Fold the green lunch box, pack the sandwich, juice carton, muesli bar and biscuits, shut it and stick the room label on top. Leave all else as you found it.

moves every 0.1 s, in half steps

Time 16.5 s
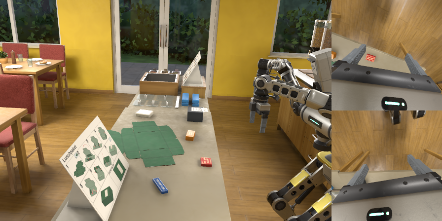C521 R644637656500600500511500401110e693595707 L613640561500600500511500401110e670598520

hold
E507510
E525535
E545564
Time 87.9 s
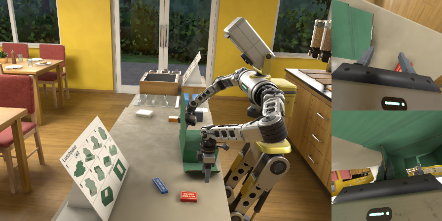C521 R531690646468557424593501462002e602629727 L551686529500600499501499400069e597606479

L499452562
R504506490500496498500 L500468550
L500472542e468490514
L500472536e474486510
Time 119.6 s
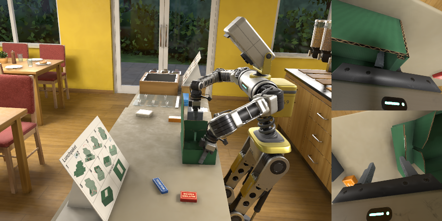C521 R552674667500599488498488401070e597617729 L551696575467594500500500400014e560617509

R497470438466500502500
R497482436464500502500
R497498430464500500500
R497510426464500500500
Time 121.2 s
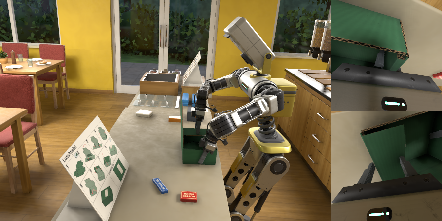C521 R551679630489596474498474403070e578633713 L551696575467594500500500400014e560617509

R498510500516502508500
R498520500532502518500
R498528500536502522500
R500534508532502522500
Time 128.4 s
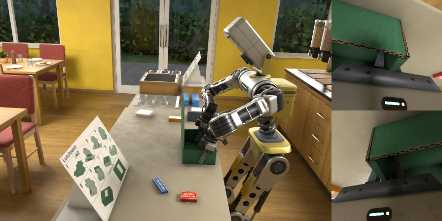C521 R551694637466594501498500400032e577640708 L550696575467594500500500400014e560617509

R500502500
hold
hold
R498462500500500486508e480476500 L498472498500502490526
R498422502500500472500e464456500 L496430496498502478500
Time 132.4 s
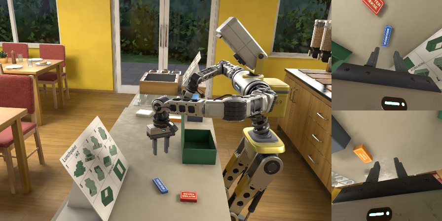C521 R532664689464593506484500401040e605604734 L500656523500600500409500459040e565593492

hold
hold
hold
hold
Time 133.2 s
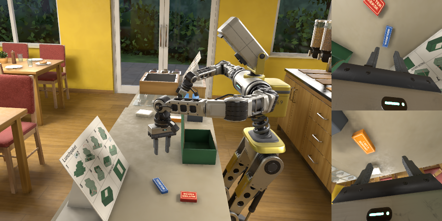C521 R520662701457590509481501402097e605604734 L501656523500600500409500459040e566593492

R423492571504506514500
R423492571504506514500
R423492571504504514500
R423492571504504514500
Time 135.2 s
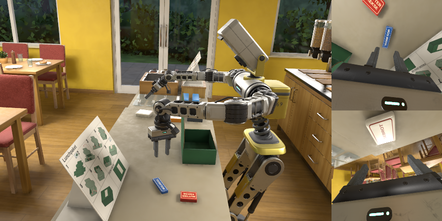C521 R475662744436574520470500405110e582618726 L501660523500600500409500459040e566596492

R500550500e500544500 L500550500e500544500
R500552500e500546500 L500552500e500546500
R500548500e500546500 L500548500e500546500
R500544500e500544500 L500544500e500546500
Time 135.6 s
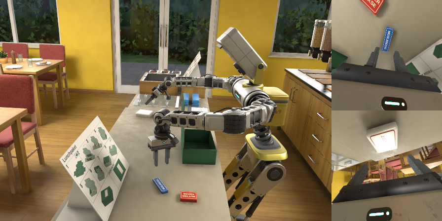C521 R475673744436574520470500405110e582628726 L501671523500600500409500459040e566606492

R500540500e500542500 L500540500e500542500
R500528500e500538500 L500528500e500536500
R500512500e500522500 L500512500e500520500
L500502500
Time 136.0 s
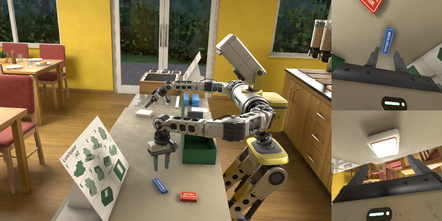C521 R474678744436574520470500405110e582635726 L501676523500600500409500459040e566613492

hold
R500502500
hold
R498504500
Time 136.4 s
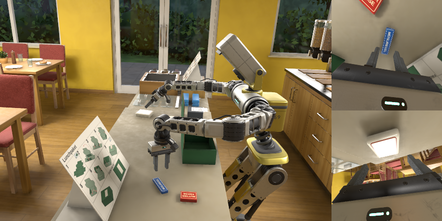C521 R474678744436574520470500405110e582635726 L501676523500600500409500459040e566613492

R488520502500500498500
R478540506498498496500
R472550506498498496500
R474550506498498496500
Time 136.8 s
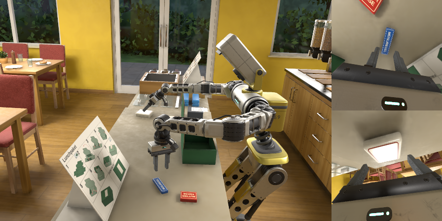C521 R470686745438576519471500404110e576638723 L501676523500600500409500459040e566613492

R484544504
R494538502
R500536500
R500534500
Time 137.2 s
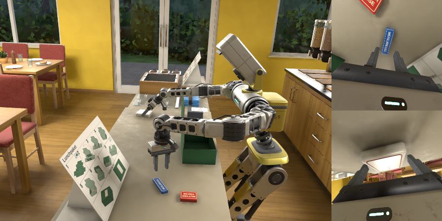C521 R468695745438577518472500404110e572642719 L501676523500600500409500459040e566613492

R500524500
hold
hold
hold
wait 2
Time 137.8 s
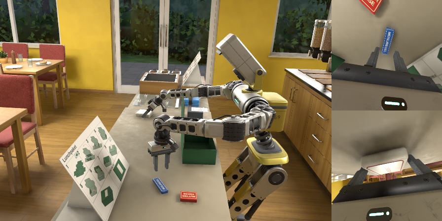C521 R468697745438577518472500404110e571643718 L501676523500600500409500459040e566613492

R500500500500500500479
hold
hold
hold
R500500500500500500493
R500500500500500500504
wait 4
R500496500 L500496500
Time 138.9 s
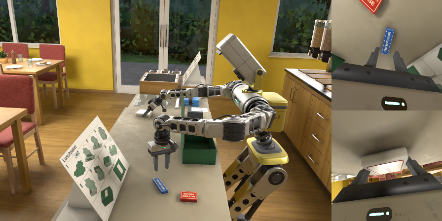C521 R468697745438577518471500404095e571643718 L501676523500600500409500459040e566613492

R500486500e500482504 L500486500e500486500
R500468500e502466504 L500470500e500470500
R500452500e502458502 L500454500e500460500
R502448500e502456502 L500448500e500456500
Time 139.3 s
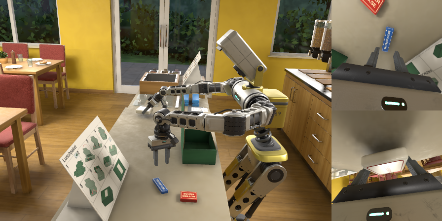C521 R468689745438577518471500404095e572637719 L501668523500600500409500459040e566608492

R502452500e502456502 L500452500e500456500
R500458500e500458500 L500460500e500458500
R500460500e500458500 L500462500e500460500
R500460498e500458500 L500462500e500460500
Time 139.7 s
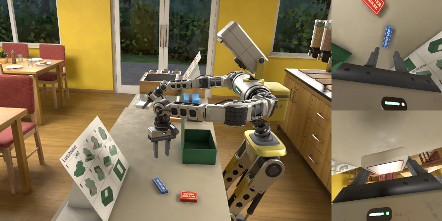C521 R468680745438577518471500404095e572628719 L501659523500600500409500459040e566598492

R500470500e498464498 L500472500e500462500
R500488500e498480498 L500488500
Re500494500
hold
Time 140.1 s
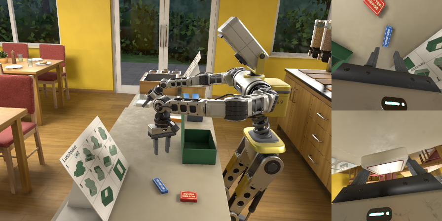C521 R468677745439577518471500404095e571623719 L501656523500600500409500459040e566593492

hold
hold
R528498474500498500500
R560500449500494500500
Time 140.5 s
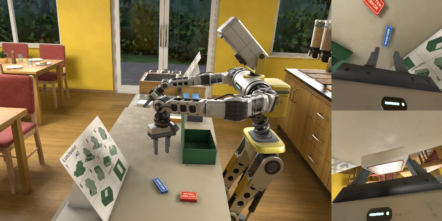C521 R472677741438577518472500404095e575622721 L501656523500600500409500459040e566593492

R579502435500492500500
R581502429500490500500
R581502427500490500500
R583502427498490500500
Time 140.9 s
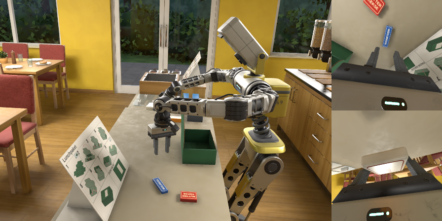C521 R490677726437576514479500402095e591617730 L501656523500600500409500459040e566593492

R583502427498490500500
R583504429500492498500
R583504429500492498500
R583502427500490500500
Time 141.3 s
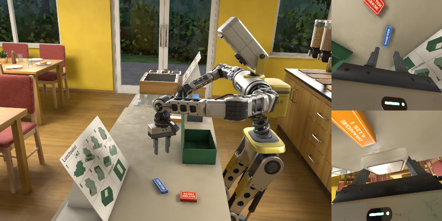C521 R508678710436577509486500401095e602610733 L501656523500600500409500459040e566593492

R583502427500490500500
R583502429500490500500
R583502429500492500500
R583502429498492500500
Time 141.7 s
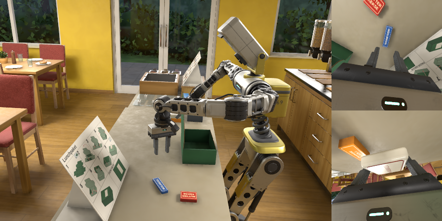C521 R526678694436576505492500400095e608603734 L501656523500600500409500459040e566593492

R579508429490484496500
R573518431480474492500
R550544452490484496500
R524574482512506504500
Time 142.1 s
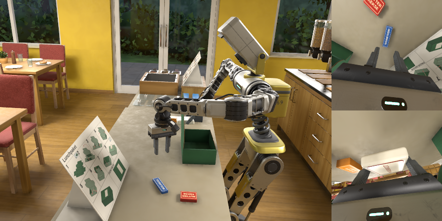C521 R539683683438578492504493400095e611601734 L501656523500600500409500459040e566593492

R506576498516514506500
R500556500
R502532500
R502512500
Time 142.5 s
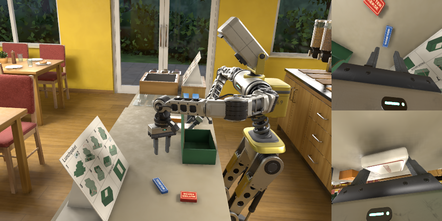C521 R540696682436577501498500400095e605614733 L501656523500600500409500459040e566593492

hold
hold
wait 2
R498498500
hold
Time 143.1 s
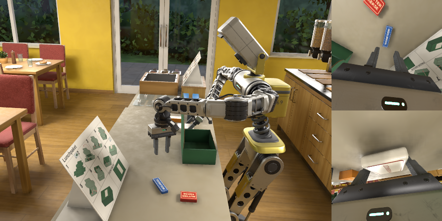C521 R540696682436577501498500400095e605614733 L501656523500600500409500459040e566593492

hold
R500500500500500500515
hold
hold
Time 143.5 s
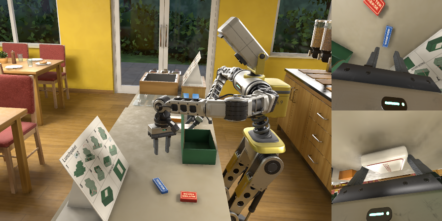C521 R540696682436577501498500400110e605614733 L501656523500600500409500459040e566593492

R498500502500500486500
R498500502500500468500
R498500502500500458500
R500502500500500454500
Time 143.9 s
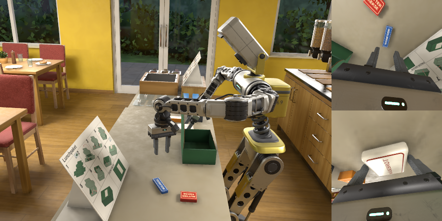C521 R539696683456590501498501400110e603614733 L501656523500600500409500459040e566593492

R500502498498500454500
R500504498498500454500
R502506498498500452500e450522484
R502508498498500452500
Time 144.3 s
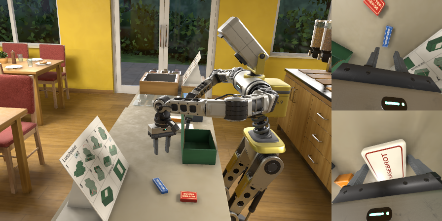C521 R539697682490599500498500400110e595618731 L501656523500600500409500459040e566593492

R500506498498500468500
hold
hold
hold
hold
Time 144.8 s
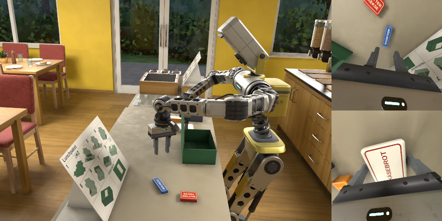C521 R539698682499600500498500400110e590621729 L501656523500600500409500459040e566593492

R500500500500500498479
hold
R500500500
hold
hold
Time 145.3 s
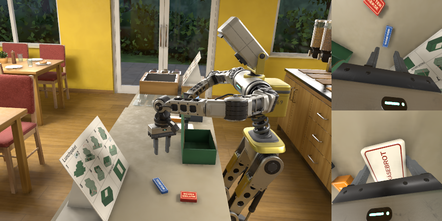C521 R539698682500600500498500400095e590621728 L501656523500600500409500459040e566593492

R500500500500500500493
R500500500500500500504
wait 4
R500456500
R500412500
R500394500
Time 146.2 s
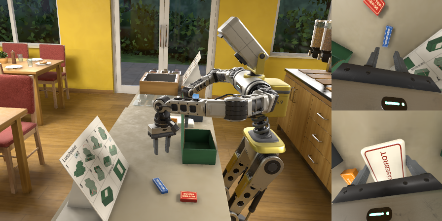C521 R539686682500600500498500400095e591617730 L501656523500600500409500459040e566593492

R500396500
R500398500
R500398500
R500398500
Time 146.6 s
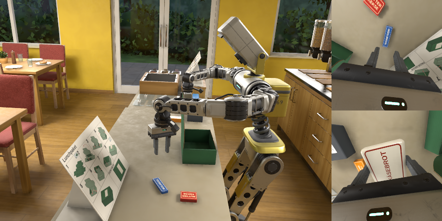C521 R539663682500600500498500400095e592611731 L501656523500600500409500459040e566593492

R500398500
R500398500
R498398500
R498400500
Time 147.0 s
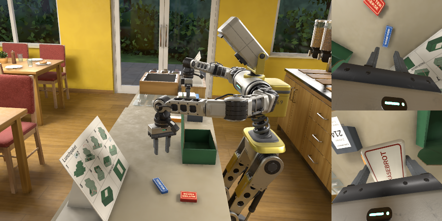C521 R539640682500600500499500400095e589608731 L501656523500600500409500459040e566593492

R500406496e470476492
R508434486e474476492
R516470474e482482494
R524516456
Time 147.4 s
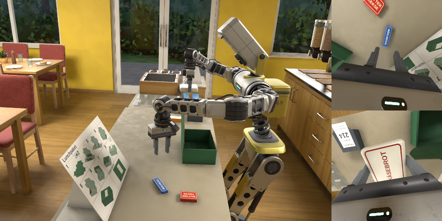C521 R542629678500600500498500400095e584603729 L501656523500600500409500459040e566594492

R531550442
R535568436500500500500
R533568434
R527564430
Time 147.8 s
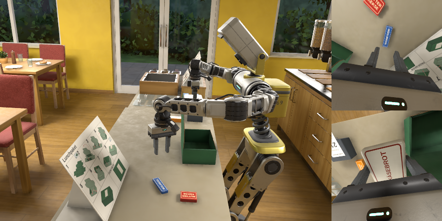C521 R549643664500600500498500400095e580607727 L501656523500600500409500459040e566593492

R519560424
R511556418
R503552416
R499548412
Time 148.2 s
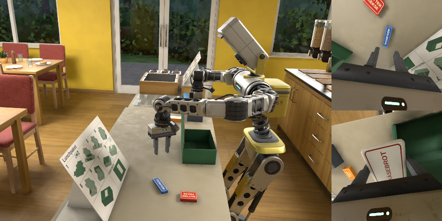C521 R551656646500600500498500400095e566615717 L501656523500600500409500459040e566593492

R497546410
R497548410
R497548410
R497546410
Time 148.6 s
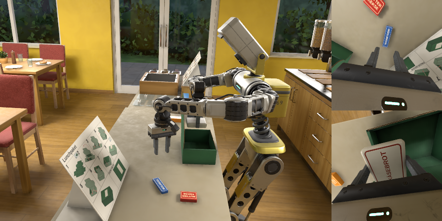C521 R550667626500600500498500400095e553624699 L501656523500600500409500459040e566593492

R497542418
R498526450
R498508484
hold
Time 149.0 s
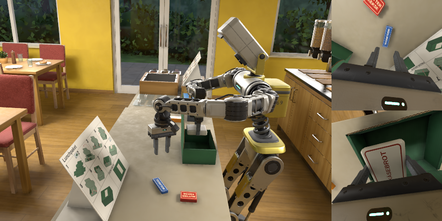C521 R550671617500600500498500400095e548628688 L501656523500600500409500459040e566593492

hold
R500540500e508512504
R500584500e518530506
R500598500e522538504
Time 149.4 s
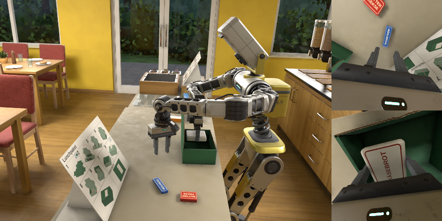C521 R550683617500600500498500400095e550632689 L501656523500600500409500459040e566593492

R500588500e520536502
R500568500e514526500
R500546500
R500522500
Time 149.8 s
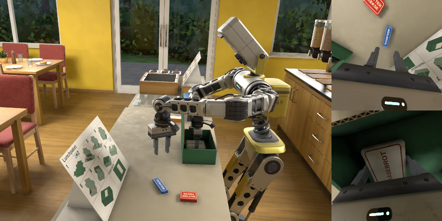C521 R550697617500600500498500400095e554638689 L501656523500600500409500459040e566593492

R500506500
R500500500
hold
R500500500500500500512 L500506500500500500527
L500538498
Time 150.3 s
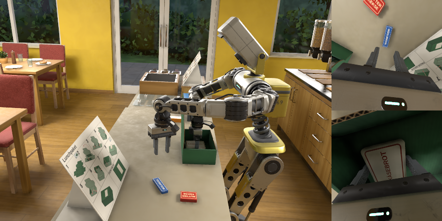C521 R549697617500600500498500400107e554638689 L501656523500600500409500459055e566593492

R500492500 L500574498
R500456500 L500592500
R500416500 L498584500
R500398500 L500550500
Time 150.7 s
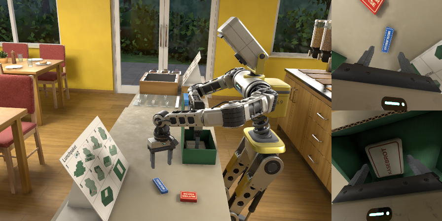C521 R550688617500600500498500400107e552635689 L501674523500600500409500459067e564601493

R500402506 L500516498
R500422524
R498448550 L500500500
R495476576500502500500
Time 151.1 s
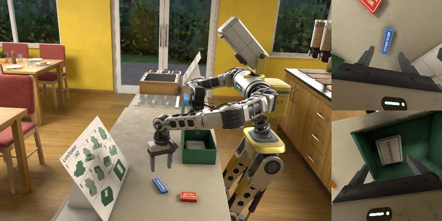C521 R549670622500600500498500400107e551627694 L501676523500600500409500459067e564602493

R495496596
R495506604502502498500e565472597
R495506602
R495504602500502500500
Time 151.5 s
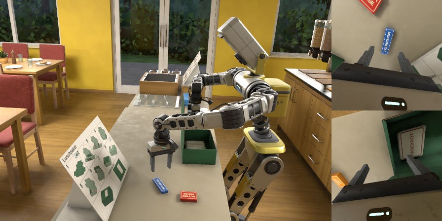C521 R548670644500600500497500400107e565621714 L501676523500600500409500459067e564602493

R495506604
R495506604500502500500
R493506604502504500500
R487506602
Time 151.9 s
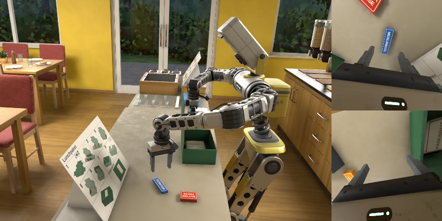C521 R547672667500600500495500400107e585614728 L501676523500600500409500459067e564602493

R481506600
R471506598500502500500
R463506596
R457506592500502500500
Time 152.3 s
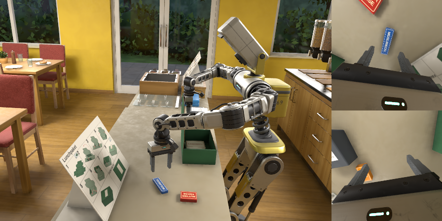C521 R541673689500600500494500400107e597608733 L501676523500600500409500459067e564602493

R451506592502502500500
R451508592502502500500
R451508590
R451506590500502500500
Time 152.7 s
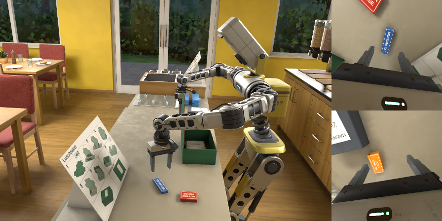C521 R530675709500600500493500400107e597608733 L501676523500600500409500459067e564602493

R453506586
R472504552502502502500
R490500516
hold
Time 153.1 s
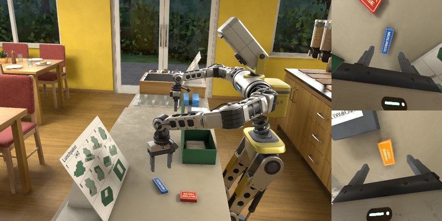C521 R524675721500600500491500400107e595610732 L501676523500600500409500459067e564602493

hold
hold
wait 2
R500502498
hold
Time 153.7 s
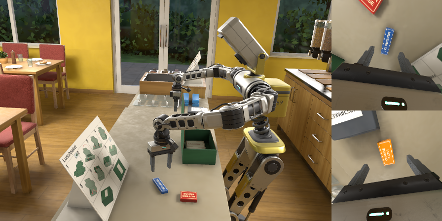C521 R524675720500600500491500400107e595610732 L501676523500600500409500459067e564602493

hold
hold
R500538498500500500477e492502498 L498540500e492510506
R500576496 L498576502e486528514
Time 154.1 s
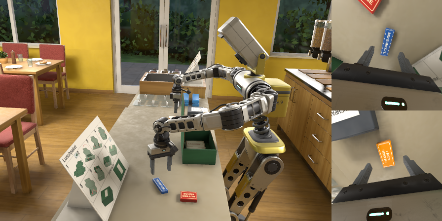C521 R524681720500600500491500400083e594610732 L501682523500600500409500459067e563602494

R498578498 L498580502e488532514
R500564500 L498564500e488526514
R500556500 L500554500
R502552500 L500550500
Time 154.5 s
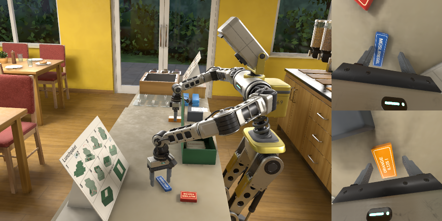C521 R524696720500600500491500400084e591614730 L500695523500600500409500459067e560609497

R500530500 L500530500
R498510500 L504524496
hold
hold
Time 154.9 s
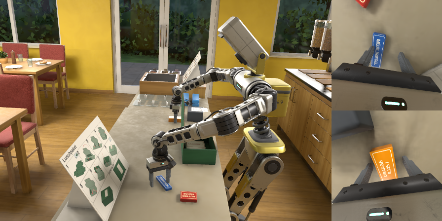C521 R524698720500600500491500400084e590615730 L500696523501600501409501459067e559610498

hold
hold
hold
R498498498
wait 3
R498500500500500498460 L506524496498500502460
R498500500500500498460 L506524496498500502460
